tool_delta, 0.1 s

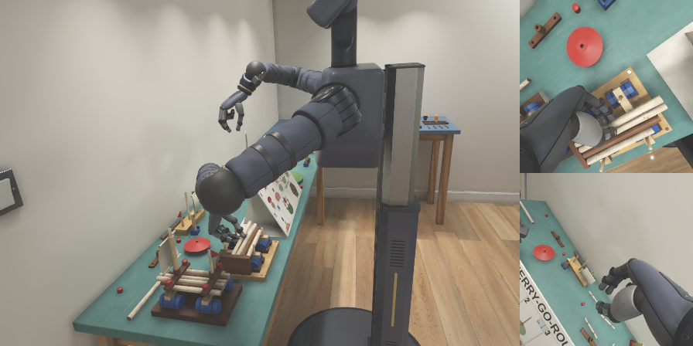R -118 267 1279, 0 100 0, -98 0 -21, 18, tips 14 30 125, 24 63 125, 7 63 125, -10 40 66, -21 39 60. L -105 544 954, 68 72 -13, 70 -69 -16, 8, tips 15 -32 125, 24 -54 125, 7 -55 125, -10 -43 56, -22 -42 51. Base. Camera 620, -2 33 94, 100 7 0

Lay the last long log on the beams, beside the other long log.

R500500500500500500501t500500500i500500500m500500500r500500500l500500500 L499499502500500500492t501499500i499500500m500500499r500500500l500500500 B500500500
